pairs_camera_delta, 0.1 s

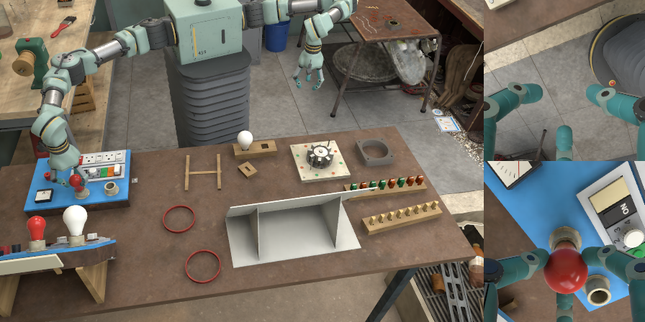R -554 63 1270, -1 68 73, 81 -43 41, 39, tips 0 -26 147, 25 14 146, -25 15 146. L 259 -308 1515, 0 67 74, -95 23 -21, 50, tips 0 33 147, 29 -16 147, -28 -16 146. Base. Camera 1903, 1 -68 -73

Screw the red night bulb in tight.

R: position x=+2 y=+0 z=+1 rotation rx=-0.1 ry=+18.1 rz=+18.7 grip=-15 thumb thumb_x=+0 thumb_y=+6 thumb_z=-2 index index_x=-8 index_y=-3 index_z=-2 middle middle_x=+8 middle_y=-5 middle_z=-3 | L: position x=+0 y=+0 z=+0 grip=-1 thumb thumb_x=+0 thumb_y=+0 thumb_z=+0 index index_x=-1 index_y=+0 index_z=+0 middle middle_x=+0 middle_y=+0 middle_z=+1 | base forward=+0 left=+0 turn_left=+0.0
